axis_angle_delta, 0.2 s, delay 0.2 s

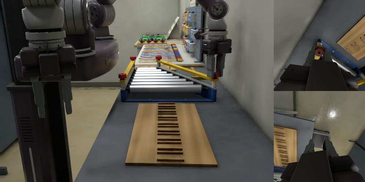R 102 -445 147, 0 0 -100, -92 -40 0, 40. L 506 37 106, 0 0 -100, -88 -47 0, 29. Base. Camera 315 -929 325, -9 95 -28, 100 9 -3

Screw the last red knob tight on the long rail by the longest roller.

right position: 0.0 0.0 0.0; rotation: -0.92 -0.38 0.00 0.1
left position: 0.0 0.0 0.0; rotation: 0.06 0.05 1.00 1.0; gripper: 4.4
base: 0.0 0.0 0.0
